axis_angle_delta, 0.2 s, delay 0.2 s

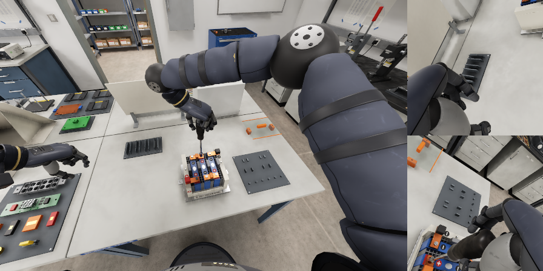R 512 -13 301, -1 0 -100, -2 -100 0, 36, tips 15 21 124, 24 73 125, 6 72 125, -10 43 56, -22 42 52. L 390 401 242, 0 0 -100, -82 57 0, 19, tips 15 -23 125, 16 -70 125, 6 -43 74, -10 -40 66, -21 -39 59. Base. Camera 130 -3 676, 67 -4 -74, -5 -100 0

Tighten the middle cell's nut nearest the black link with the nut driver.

right position: 0.2 0.0 0.1; rotation: 0.01 -0.01 1.00 53.2; gripper: 4.4; thumb: 0.0 -0.3 0.0; index: 0.0 0.3 0.0; middle: 0.0 0.5 0.0; ring: 0.0 -0.2 0.7; little: 0.1 -0.4 0.6
left position: 0.0 -0.1 0.0; rotation: 0.99 0.01 -0.13 0.1; gripper: 1.9; thumb: 0.0 0.0 0.0; index: 0.0 0.0 0.0; middle: 0.0 -0.1 0.0; ring: 0.0 0.0 0.0; little: 0.0 0.0 0.0
base: 0.0 0.0 0.0
